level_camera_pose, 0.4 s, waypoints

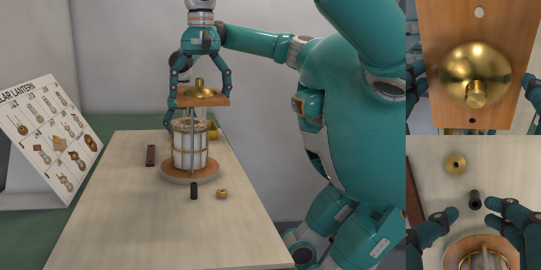R -66 324 984, 1 100 0, 99 -1 13, 29, tips 0 -26 145, 12 21 147, -12 21 147. L -4 136 736, 1 100 0, -99 1 -12, 106, tips 0 64 146, 12 -59 147, -12 -59 147. Base. Camera 403, 0 31 95, 100 -1 0
R484581496501600500599499513029t500500500i500500500m500500500 L499534434501600500401501488106t500500500i500500500m500500500 B500500500

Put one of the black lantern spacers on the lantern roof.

R484581496501600500599499513028t500502500i500501500m500502500 L492534459500600500401500488092t500480502i500515501m500516501
